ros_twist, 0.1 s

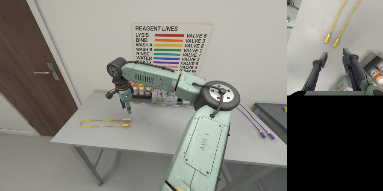R 680 144 957, 10 -5 -99, 83 55 6, 45. Base. Head 6 36. Camera 243 9 1364, 81 8 -58, 10 -100 0

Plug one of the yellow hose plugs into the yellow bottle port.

twist: {linear: {x: 0.000, y: 0.074, z: -0.095}, angular: {x: 0.04, y: 0.21, z: -1.25}}
gripper: {position: 0.045}
cmd_vel: {linear: {x: 0.000, y: 0.000}, angular: {z: 0.00}}
head: {pan: 0.00, tilt: 0.00}
